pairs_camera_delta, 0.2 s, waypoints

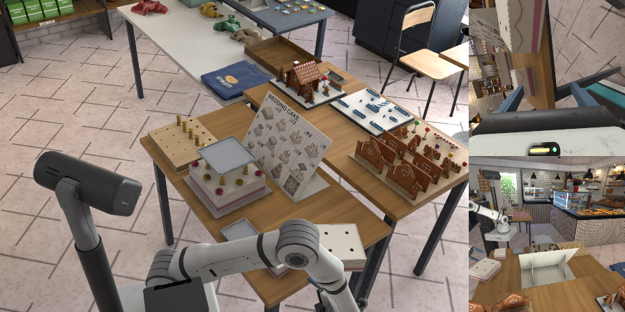R 267 456 1452, -31 -9 95, 28 94 18, 95. Base. Camera 1330, 1 -75 -66

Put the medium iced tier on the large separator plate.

position x=+21 y=-13 z=+16 rotation rx=+7.0 ry=+1.9 rz=+6.3
